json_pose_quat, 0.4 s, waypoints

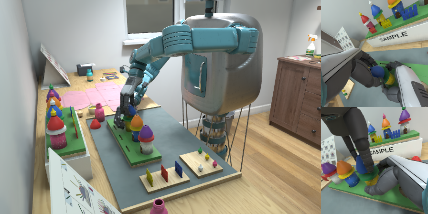R 493 84 61, 0 86 -50, 100 0 0, 50, tips 15 14 124, 21 79 126, 4 79 125. L 495 85 123, 0 2 -100, -65 -76 -2, 40, tips 15 -19 124, 21 -73 125, 4 -74 125. Base. Camera 753 1012 520, -37 -85 -37, -92 40 -1
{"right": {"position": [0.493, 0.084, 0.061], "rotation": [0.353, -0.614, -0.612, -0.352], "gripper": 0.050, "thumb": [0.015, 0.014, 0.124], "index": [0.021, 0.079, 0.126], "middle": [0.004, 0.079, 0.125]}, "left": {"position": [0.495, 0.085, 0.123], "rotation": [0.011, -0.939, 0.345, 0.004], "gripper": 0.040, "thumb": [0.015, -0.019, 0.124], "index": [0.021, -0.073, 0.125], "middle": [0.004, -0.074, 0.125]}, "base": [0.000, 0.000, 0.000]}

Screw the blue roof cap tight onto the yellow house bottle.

{"right": {"position": [0.493, 0.084, 0.062], "rotation": [0.351, -0.612, -0.613, -0.355]}, "left": {"position": [0.494, 0.085, 0.125], "rotation": [0.012, -0.939, 0.345, 0.004], "gripper": 0.025, "thumb": [0.017, -0.041, 0.119], "index": [0.020, -0.059, 0.122], "middle": [0.004, -0.067, 0.123]}, "base": [-0.001, 0.000, 0.000]}
